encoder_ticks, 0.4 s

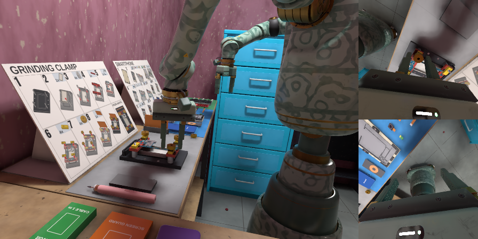R joints 99 14 -115 93 -109 77 -125, 446 -44 149, 0 0 -100, 0 -100 0, 110. L joints 10 103 -59 113 -111 41 149, 226 519 68, 1 0 -100, 67 75 0, 35. Torso joints 389. Base. Camera -208 950 310, 67 -70 -27, -71 -70 7
3170,2212,737,3106,807,2930,629,110,2160,3219,1374,3336,785,2511,3739,35,389,0,0,2048

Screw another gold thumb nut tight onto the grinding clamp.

3170,2212,737,3106,807,2929,629,110,2161,3217,1374,3334,787,2514,3749,16,389,0,0,2048
